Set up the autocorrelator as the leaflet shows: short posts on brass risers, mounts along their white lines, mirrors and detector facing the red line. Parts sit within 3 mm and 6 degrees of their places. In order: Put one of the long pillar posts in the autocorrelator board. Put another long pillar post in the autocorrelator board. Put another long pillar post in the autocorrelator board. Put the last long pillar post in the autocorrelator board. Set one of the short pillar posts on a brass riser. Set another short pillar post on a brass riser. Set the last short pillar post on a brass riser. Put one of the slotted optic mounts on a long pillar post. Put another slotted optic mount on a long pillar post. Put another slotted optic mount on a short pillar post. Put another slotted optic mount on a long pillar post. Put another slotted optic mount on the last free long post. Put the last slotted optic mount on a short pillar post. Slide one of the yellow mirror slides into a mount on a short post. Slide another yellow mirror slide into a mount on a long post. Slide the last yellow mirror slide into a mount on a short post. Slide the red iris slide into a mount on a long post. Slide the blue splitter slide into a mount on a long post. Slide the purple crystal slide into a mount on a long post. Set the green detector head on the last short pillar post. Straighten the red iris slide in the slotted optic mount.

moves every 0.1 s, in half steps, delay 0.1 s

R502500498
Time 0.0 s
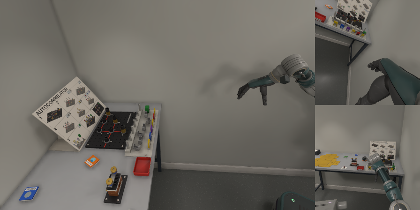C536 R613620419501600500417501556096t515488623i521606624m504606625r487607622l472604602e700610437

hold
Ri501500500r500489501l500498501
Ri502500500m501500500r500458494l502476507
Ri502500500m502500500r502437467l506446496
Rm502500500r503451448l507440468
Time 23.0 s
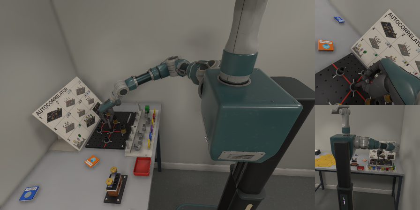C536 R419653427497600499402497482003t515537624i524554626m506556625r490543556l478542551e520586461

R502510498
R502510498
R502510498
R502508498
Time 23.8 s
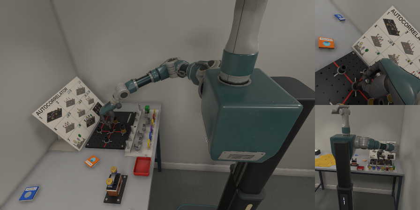C536 R419657427497600499402497482003t515537624i524554626m506556625r490543556l478542551e519588461

Rt501506498i499496499m500497499
Rt500501500i500499500m500499500
Rt500499500i500501500m500501500
Rt500499500i500502500m500502500
Rt500498500i500502500m500503500
R504496498t500501500i500499500m500499500
R504476496t500497500i500503500m500503500
R505454491t500491500i499511500m500509500r500498504l501498503
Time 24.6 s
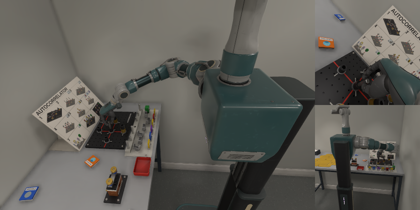C536 R419657427497600499402497482008t515534624i525556626m506558625r490543556l478542551e519588461

R518442476l500499503
R538444458502500498500t500495500r500498506l500499504
R555460441
R566478430r500500504
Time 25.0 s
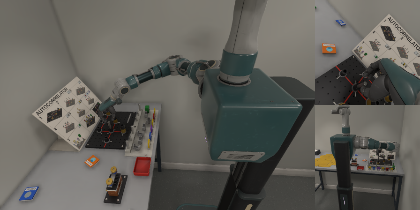C536 R422649424497600499402497482025t515526624i524566626m506566625r490541559l478541554e522585462

R571498423500500498500i500500499r500500502l501498503
R571508423r500500502
R569516423500500498500r500500502l501499503
R566520428e502506500
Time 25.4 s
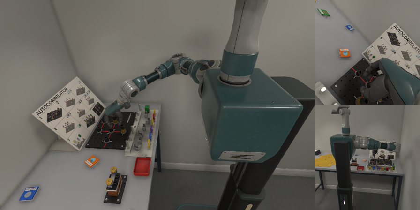C536 R437645408498600500402498482026t515526624i524567625m506567625r490541564l478539558e526584464

R558524436500500498500r500500501
R549524447
R538528460
R525526472502498498500
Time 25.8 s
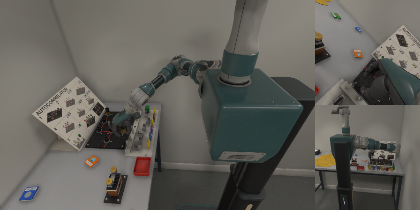C536 R449650395499600500401499483026t515526624i524567625m506567625r490541566l479539559e526587463

R513516485
R505506493500500498500
hold
hold
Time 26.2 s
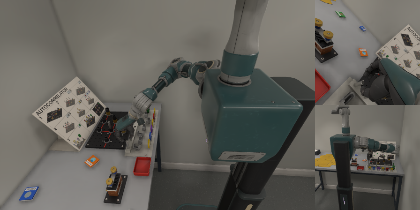C536 R452654392500600500402500482026t515526624i524567625m506567625r490541566l479539559e525589462

R502514498
R502528498t500503500i500499500m500497500
R502532498t500505500i500496500m500495500
R502526498t500505500m500495500
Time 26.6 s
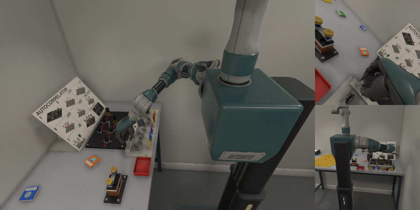C536 R452656392501600500402501482025t515527624i524567625m506566625r490541566l479539559e525590462

R502514498t500505500i500496500m500495500
Rt500504500i500496500m500495500
Rt500504500i500496500m500495500
Rt500504500i500496500m500495500
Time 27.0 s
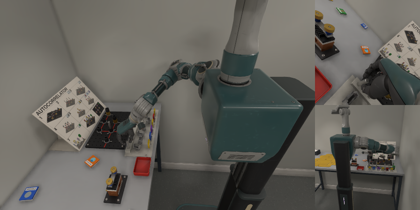C536 R452660392501600500402501482013t515533624i524562625m506560625r490541566l479539559e525592461

Rt500505500i500496500m500495500
Rt500505500i500496500m500495500
Rt500502499i499500500m500499499
Rt500506498i499498499m500498498r500500499l500500499
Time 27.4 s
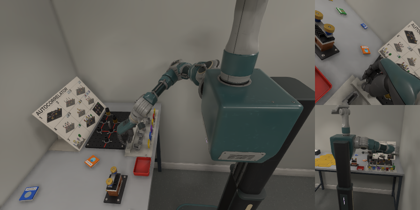C536 R452660392501600500402501482006t515536625i524558626m506555626r490541566l479539559e525592461

Rt501510496i499496498m500496497r500500497l500500498
R502496498t501512496i499494498m500495497l501500497
R502476498r500500497l501501497
R498454500m499495498r500500497
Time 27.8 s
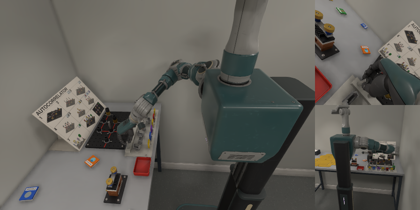C536 R452660392501600500402501482004t515537624i524558625m507555625r490540564l479539557e525592461

R477442508l501501498
R452442521i499493498r500500497l500500498
R429452531
R415466536m500499500r500501497l500500498
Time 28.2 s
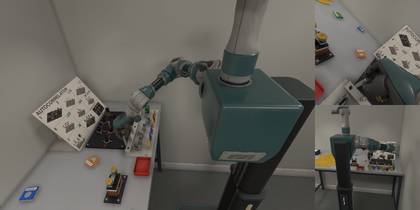C536 R447650394501600500402501482002t515538624i524559626m506552624r490540560l479540554e524588462

R411478538e465492489
R413486536e460494486
R423496533t500510497i498492497m500498499r500501498l500501499
R434506528
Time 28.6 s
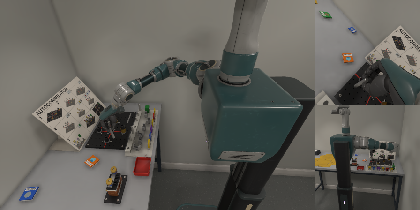C536 R429645402501600500402501482002t515538624i524559626m506553625r490541558l479540552e516587460

R456518520
R475524510r500501499l500501499
R492518503
R500506498
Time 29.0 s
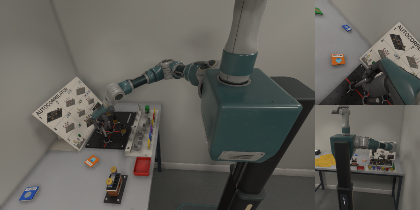C536 R418648407501600500402501482002t515538624i524559625m506553624r490542556l478541551e511589457

R504500498
hold
hold
R502500498498500504500
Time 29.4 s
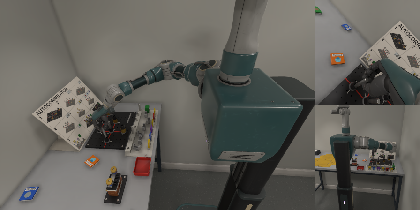C536 R418649408501600500402501482002t515538624i524559625m506553624r490543556l478542551e511589457

R502500500497500506500
R504500502495500507500
R504502502495500507500
R504506500
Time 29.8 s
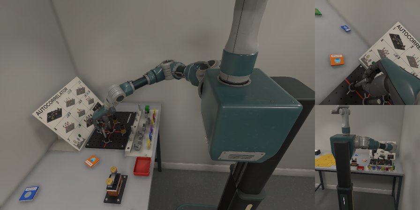C536 R418650408497600498402497482002t515538624i524559625m506553624r490543556l478542551e513589457

R502508498
R502510498500500502500i498491497m500499500
R502510498
R502510498
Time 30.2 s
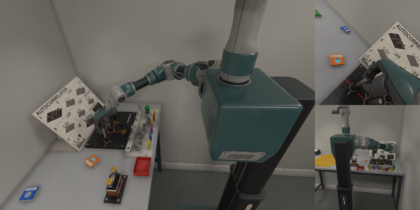C536 R418651408496600497402495482002t515538624i524559625m506553624r490543556l478542551e514590458

R502510498
R502510498
R504510498
R504510498
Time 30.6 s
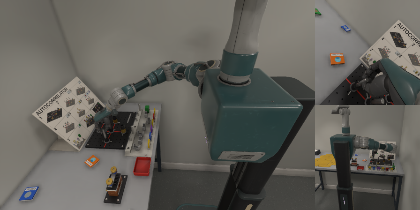C536 R418654408495600496402494482002t515538624i523559626m506553625r490543556l478542551e514591457

R502510498
R502508498
R502508498
R502506498
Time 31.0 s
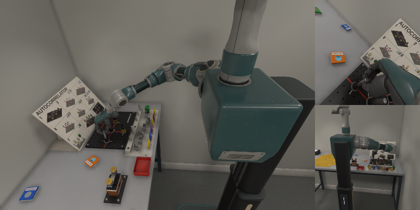C536 R418656408495600496402494482002t515538624i523559626m506553625r490543556l478542551e514592457

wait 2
Rt500505498i499495498m501500500
R502502498500502500500t500499500i500499500m500499500
Ri500501500m500501500
Rt500499500i500502500m500502500
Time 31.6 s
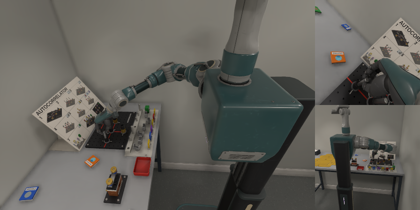C536 R418657408495600496402494483003t515537624i524559626m506552625r490543556l478542551e514593457

Rt500498500i500502500m500504500
Rt500497500i500503500m500504500
Rt500495500i500504500m500508501r500500503l500499503
R502494498t501498500i500501500m500505501r500499504
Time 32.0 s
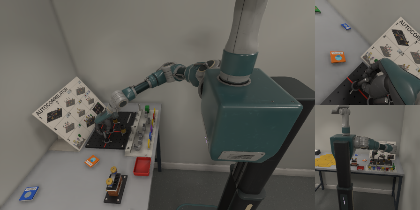C536 R418658408495600496402494483009t514535624i524562626m506556624r490543556l478542551e514593457

R504474498t501494500i500505500m500509501r500498507l501498506
R508450499502498500500t500494500i500503500m500507500
R529438505t500495500r499501503l500500503
R554442515502500498500r500500502l500500502
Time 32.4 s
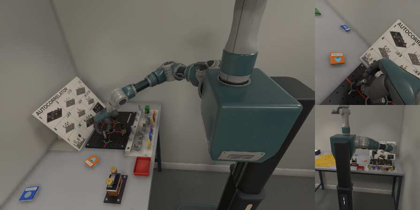C536 R418654408495600497402494483020t515530624i524566626m506564626r490541562l478540556e514591458

R578464523502500496500r500500502
R593484527502500496500r500499502
R597506529502500496500l501500501
R593518529502500496500r500499501
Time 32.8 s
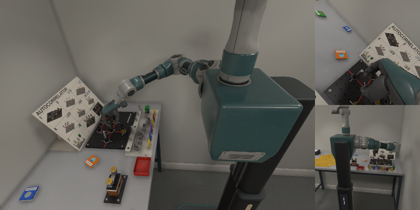C536 R430645412496600498402496482026t515527624i524567626m506567625r490541565l478539558e527584464

R583526524502498496500
R570528520502498496500
R551532513
R533530509502500498500
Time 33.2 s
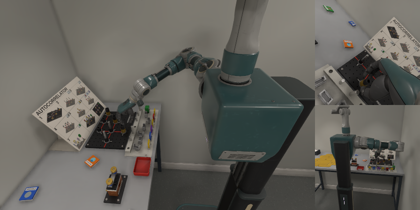C536 R449648418499600499402498482026t515527624i524567626m506567625r490540566l479539559e541577467

R516520502
hold
hold
hold
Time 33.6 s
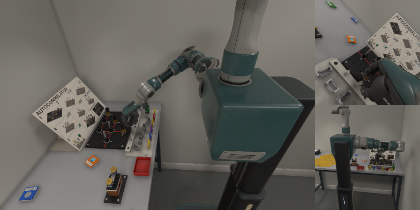C536 R455654420500600500402500482026t515527624i524567626m506567625r490540566l479539559e543576468

R502514498
R502528498t500502500i500496500m500497500
R502532498t500505500i500494500m500495500
R502524498i500494500m500495500
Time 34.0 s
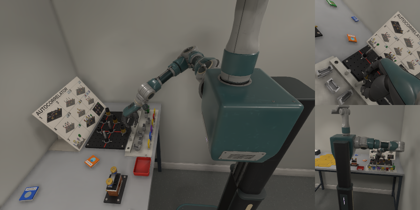C536 R455657420500600500402500482025t515527624i524566626m506567625r490540566l479539559e543577468

R502514496t500504500i500493500m500495500
Rt500504500i500493500m500495500
Rt500504500i500493499m500495500
Rt500504500i500493499m500495500
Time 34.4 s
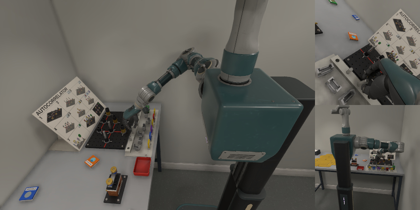C536 R455660420500600500402500482011t515532624i524557626m506560625r490540566l479539559e542578467

Rt500504500m500495500
Rt500502499i499499499m500499499
Rt500506498i499499499m500498498r500500499l500500499
Rt501511496i499497498m500496497r500500497l500500497
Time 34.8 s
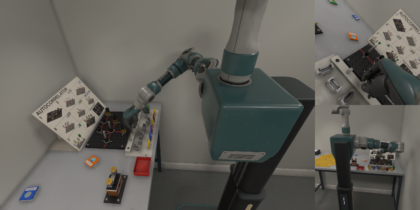C536 R455660420500600500402500482005t515534625i524552625m506556626r490540566l479539559e542578467

Rt501511496i499495498m500495497
R502494498t501510497m500494498r500500497l501500497
R502472498r500500497
R498446498r500500497l501501498
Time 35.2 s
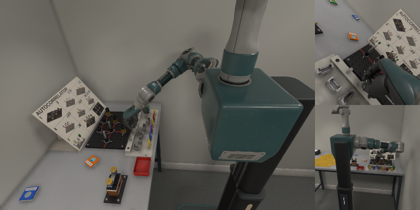C536 R455660420500600500402500482003t515536624i524553625m506557625r490540563l479539556e542578467

R482426500r500500497l500500498
R462416504
R434420508m500494497r500501497l500500498
R415432512e445510493
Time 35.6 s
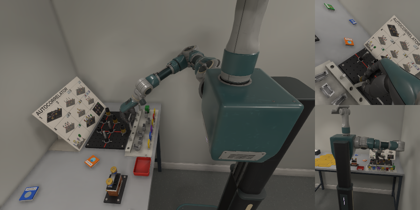C536 R452649421500600500402500482003t515536624i524552625m506557626r490540560l479540554e542575468

R403448513
R397458514m499494497r499501499l500501499
R395476514
R391488514
